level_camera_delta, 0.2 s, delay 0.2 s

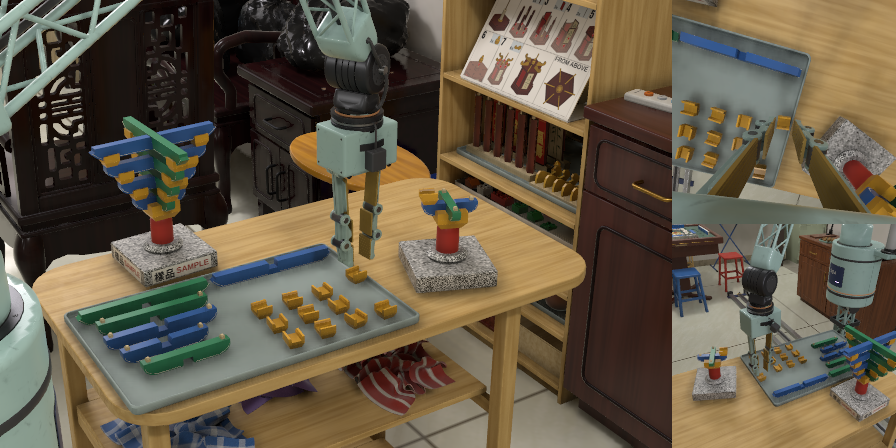R 31 851 1694, 0 100 0, 79 0 62, 36. Base. Camera 923, 0 43 90, 100 1 0

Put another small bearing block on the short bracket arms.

R500515499 B500500500
